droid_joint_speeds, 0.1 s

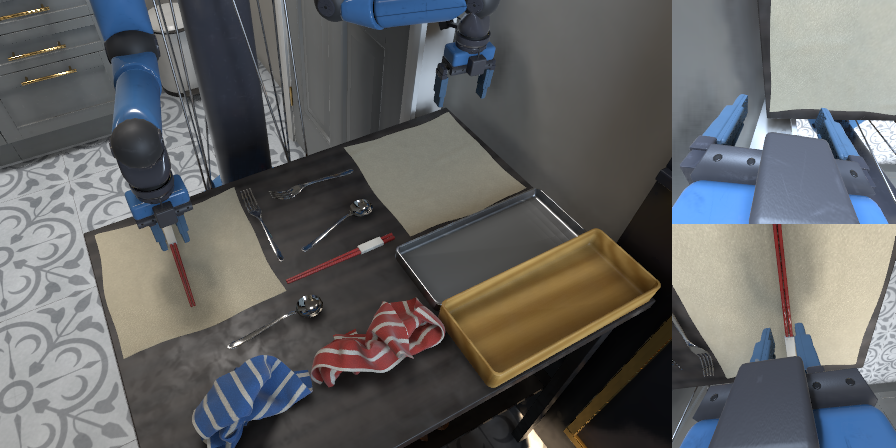R joints 8 -1 102 0 -100 -12, 428 -268 55, 1 0 -100, 6 -100 0, 30. L joints 37 -4 113 0 -109 -45, 338 413 100, 0 0 -100, -13 -99 0, 94. Torso joints 704. Base. Camera 1102 -251 790, -59 27 -76, 43 90 -1

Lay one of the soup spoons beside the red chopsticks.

[-0.18, 0.13, -0.13, -0.01, 0.11, -0.47, 0.68, 0.01, -0.01, 0.01, 0.00, 0.00, -0.01, 0.00, 0.000, 0.000, 0.000, 0.00]
